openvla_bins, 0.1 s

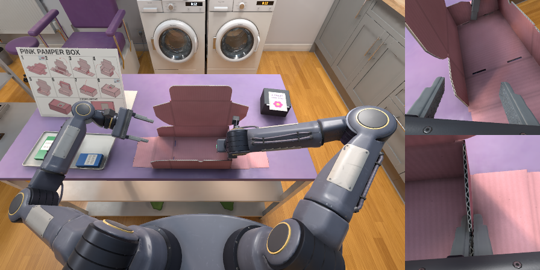R 108 55 784, 0 15 99, 100 0 0, 2. L -217 -17 745, 87 27 40, -20 96 -20, 70. Base. Head 0 55. Camera 692, 0 -57 -82

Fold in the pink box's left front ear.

128 128 128 128 128 128 0 125 135 124 101 113 117 72 128 128 128 128 128
